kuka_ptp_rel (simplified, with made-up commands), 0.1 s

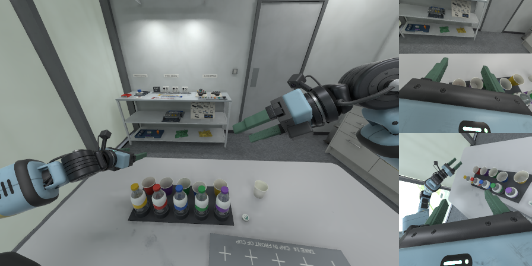R joints 102 30 -47 104 -78 76 34, 470 -18 488, 9 81 -58, 66 -49 -57, 86. L joints 38 78 -21 124 31 -46 -128, 544 406 291, 89 -3 -45, -5 -100 -4, 78. Torso joints 455. Base. Camera 172 23 646, 84 22 -49, 25 -97 0

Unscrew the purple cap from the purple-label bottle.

L: PTP_REL {A1 2.47, A2 -1.54, A3 -2.08, A4 0.34, A5 -0.88, A6 -2.14, A7 0.80}
